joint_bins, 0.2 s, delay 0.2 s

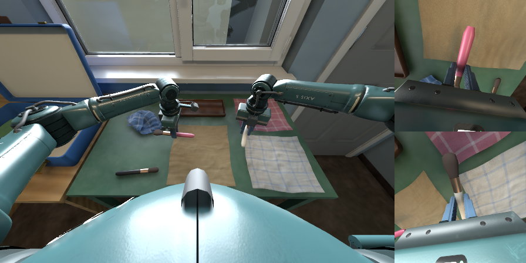R joints 85 42 -99 93 -95 78 -109, 487 -203 819, 0 0 -100, -32 -95 0, 18. L joints 70 26 -81 88 73 -91 -36, 484 95 811, -1 1 -100, -99 12 1, 20. Torso joints 343. Base. Head 0 50. Camera 107 0 1267, 65 0 -76, 0 -100 0

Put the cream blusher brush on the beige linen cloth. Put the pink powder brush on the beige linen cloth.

128 132 129 134 126 128 153 28 126 102 127 101 122 132 136 33 128 128 128 128 128 128
